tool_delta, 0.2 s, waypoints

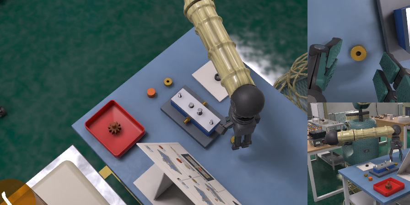R 203 1299 530, 1 100 0, -21 0 98, 60. Camera 1360, -4 89 44, 100 4 0

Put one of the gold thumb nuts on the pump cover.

R500500510501500501478
